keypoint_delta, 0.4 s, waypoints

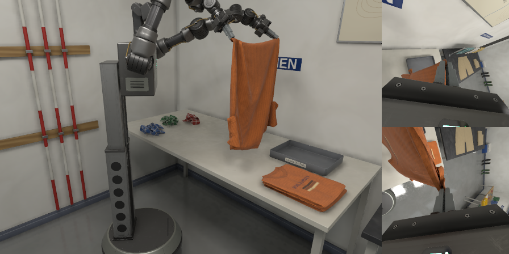R 202 -7 1389, 45 74 -49, 49 -67 -56, 2. L 508 -5 1664, 82 55 -16, 17 -50 -85, 5. Base. Camera 736, 0 32 95, 100 -1 0

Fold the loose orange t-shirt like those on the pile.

R500500498500497497495503502 L500500501502498496500502504 B500500500
